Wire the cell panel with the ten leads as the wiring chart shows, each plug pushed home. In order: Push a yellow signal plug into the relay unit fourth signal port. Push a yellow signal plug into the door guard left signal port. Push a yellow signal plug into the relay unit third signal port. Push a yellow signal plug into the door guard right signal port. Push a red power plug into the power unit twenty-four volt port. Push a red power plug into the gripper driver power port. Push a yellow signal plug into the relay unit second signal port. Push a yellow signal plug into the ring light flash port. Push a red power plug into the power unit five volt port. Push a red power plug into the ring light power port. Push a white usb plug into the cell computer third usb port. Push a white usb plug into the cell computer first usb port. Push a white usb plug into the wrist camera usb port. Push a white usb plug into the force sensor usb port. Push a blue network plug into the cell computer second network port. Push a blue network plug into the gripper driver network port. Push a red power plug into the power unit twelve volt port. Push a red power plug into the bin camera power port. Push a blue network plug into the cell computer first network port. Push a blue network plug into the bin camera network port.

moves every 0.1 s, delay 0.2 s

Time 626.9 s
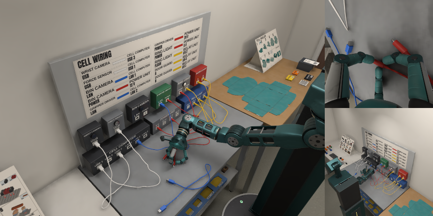C538 R515745443475583451538556574022t500479637i516509636m483510635e590698448

Rt500505500i497498501m503498501
Rt500505500
Rt500505500i496498500m504498500
Rt500504500i496498500m504498500
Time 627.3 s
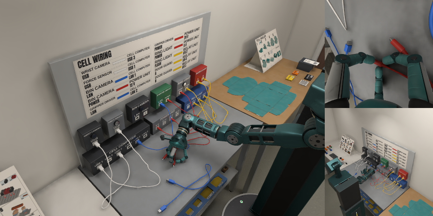C538 R515745444475583451538555574019t500482637i515509636m484509636e590697449

Rt500504500i496498501
R501505499t500504500i500500501m499500501
Rt500502499i497498498m503498498
Rt500503498i495497496m505497497
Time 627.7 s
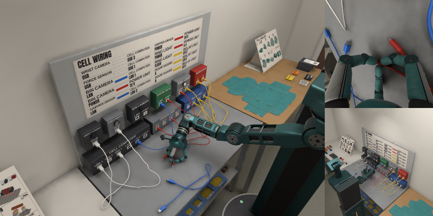C538 R515745445474583451538555574010t500487637i512507637m487507636e590697449

hold
Ri494497496
Rt500502499i494496496m506496496
Ri493496495m507496495
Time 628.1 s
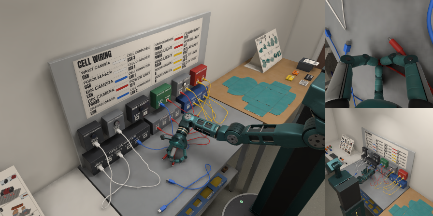C538 R515745445474583451538555574008t500490635i511507637m488507637e590697449

R501501499t500503499i492496495m508496495
R501496499i492495494m508495494
R500490499t500503499i491495494m509495494
R500484500t500503498i490494493m510494493
R501482500t500503498i489494492m511494492
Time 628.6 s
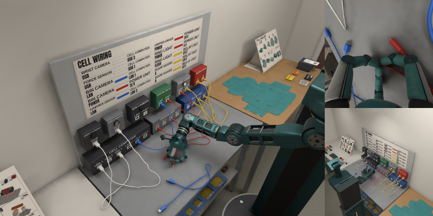C538 R515745444475583451538555574007t500492634i511506637m488507637e591698449

R501483500m512493491
R500490500t500502499i488493491
Rt500502499i488493490m513492490
Ri487492489
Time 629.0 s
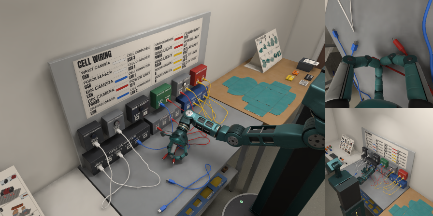C538 R515738444474583451538556574005t500495632i511506637m487507637e591699448

Rt500503499m514492489
Rt500503499i486492488m515491488
Ri485491487m516491487
hold
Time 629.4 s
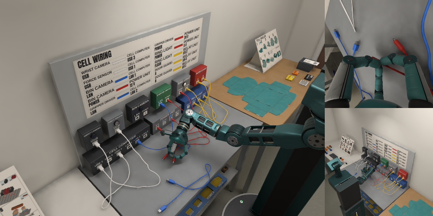C538 R515737444475583450538556574004t500495631i511506637m488507637e591699449

R500504500t500504499i484491486m517490486
R500509500t500504498i483490485m518490485
R500514500i482490484m518490484
R500517500t500507496i483490486m516491487
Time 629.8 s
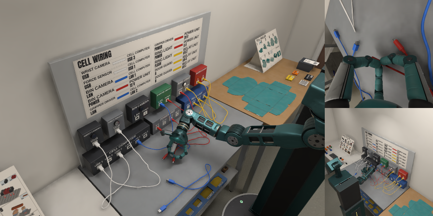C538 R515738444475583450538556574004t500496631i511506637m488507637e591699449

R500514499
R500509500t500491505i502501501m498501501
R500504500t500490504i503502500m496502500
hold
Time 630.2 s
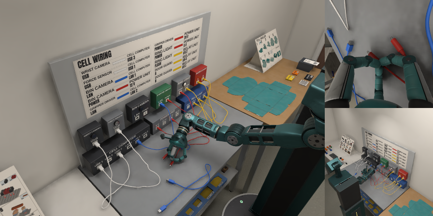C538 R515744444475583450538556574000t500496632i509505637m491505636e591698449

Ri503502500
Rt500498500i503501500m498501500
Rt500495500i505503500m496502500
Ri504502500
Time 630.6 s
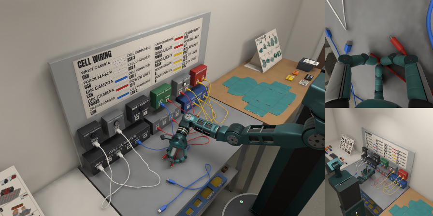C538 R515745444475583450538556574011t500486636i512507636m488507636e590698449

hold
Ri502501500
R501495500
R502490502
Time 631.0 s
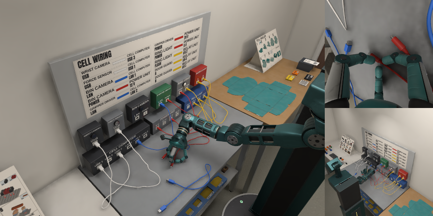C538 R515745444475583450538556574020t500481636i515509636m484509636e590698449

R504485507
R506483511
R506487510
R504493508
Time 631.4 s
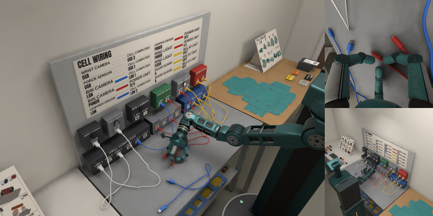C538 R516741446475583451538556574021t500481636i517510636m484509636e591699449

hold
R500499501
hold
hold
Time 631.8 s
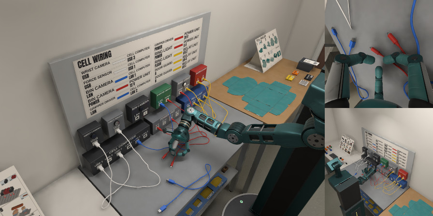C538 R518737449474583450538556574021t500481636i517510636m484509636e592698451

hold
R499500498500503500500t500499500m499500500
R499500497500506500500t500498500i501501500m498501500
R499500497500511500500
R499500497500515500500
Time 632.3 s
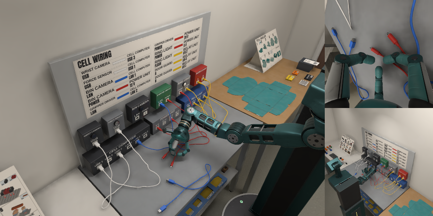C538 R517737449474583451539556573021t500481636i517510636m484509636e593699451

R500500497500512500500
R500499497500507501500
hold
hold
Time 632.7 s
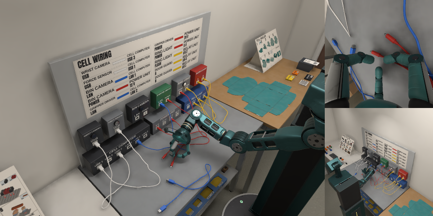C538 R517737448466583456552555565025t500479636i518510636m482510636e598709446

hold
R496503495500501500500
R493506489
R491510485
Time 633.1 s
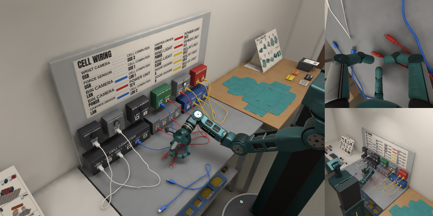C538 R517737448464583457553556564025t500479636i518510636m482510636e599711445

R490512484500501500500
R492513489
R495513494
R498510498
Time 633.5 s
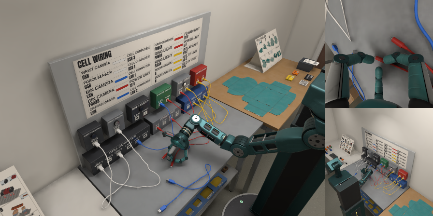C538 R513741442464583458554556563025t500479636i518510636m482510636e598712442

R500506499
R501503502
R502503505
R503503507
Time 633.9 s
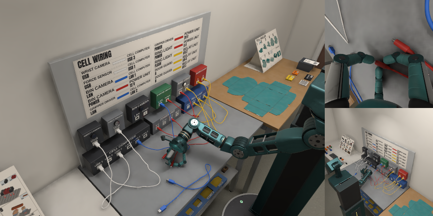C538 R512745440463583458554556563025t500479636i518510636m482510636e598712441

R503503507
R503504505i501501501m499500501
hold
R501504501
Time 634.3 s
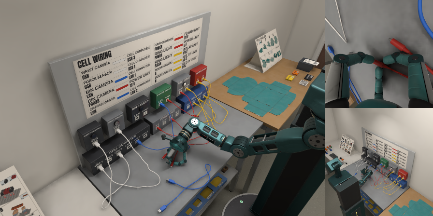C538 R512745442463583458554556563023t500479636i517510636m483510636e598712442

Rt500505500i497498501m503498501
hold
Rt500505500i496498500m504498500
Rt500504500i496497500m504498500
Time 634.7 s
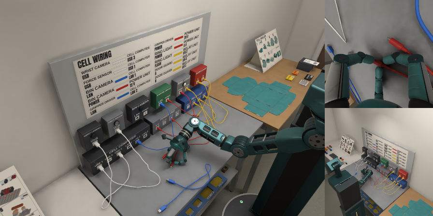C538 R513745443463583458554556563022t500480636i517510636m483510636e598712442

Rt500504500i496497500m504498500
Rt500504500i496498500m504498500
Rt500504500i499500500m500500501
Rt500504500
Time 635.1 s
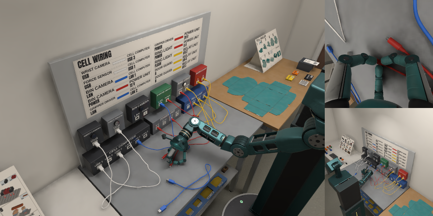C538 R513745443463583458554556563011t500486636i512507637m488507636e598712442

Rt500501499i496498497m504498497
Rt500502498i494497496m506497496
hold
Rt500502499i493496496m506496496
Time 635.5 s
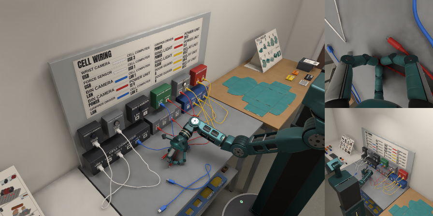C538 R513745443463583458554556563009t500489636i512507637m488507637e598712442

R500501500t500502499m507496495
R500497500t500502499i492496495m508496495
R500491499t500503499i492495494m508495494
R500485499t500503499i491495494m509495494
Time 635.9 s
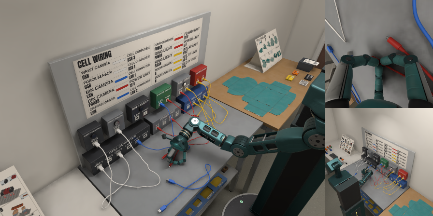C538 R513745443463583458554556563007t500491634i511506637m488507637e598712442

R500483500t500503499i490494493m510494493
R500482500i490494492m511494492
R500486500t500503498i489493491m512493491
Rt500504498i490494492m510494493
